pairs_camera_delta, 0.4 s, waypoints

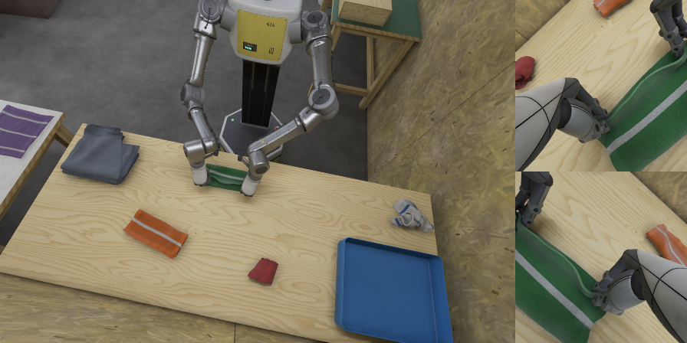R -245 30 1179, 0 6 100, -3 100 -6, 0, tips 17 42 135, 25 54 136, 6 55 136, -11 51 132. L -49 72 1177, 0 6 100, 37 -93 5, 0, tips 18 -44 134, 26 -56 136, 5 -54 136, -11 -51 131. Base. Camera 1150, 8 -42 -90

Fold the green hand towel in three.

R: position x=-1 y=+2 z=+0 rotation rx=+0.0 ry=+0.0 rz=+0.1 thumb thumb_x=+5 thumb_y=+38 thumb_z=-20 index index_x=-6 index_y=-21 index_z=-10 middle middle_x=-1 middle_y=-11 middle_z=-7 ring ring_x=+0 ring_y=+4 ring_z=+0 | L: position x=-1 y=+1 z=+0 rotation rx=-0.1 ry=+0.0 rz=+0.0 thumb thumb_x=+4 thumb_y=-35 thumb_z=-19 index index_x=-6 index_y=+22 index_z=-11 middle middle_x=+0 middle_y=+10 middle_z=-7 ring ring_x=+0 ring_y=-4 ring_z=+0 | base forward=+0 left=+0 turn_left=+0.0
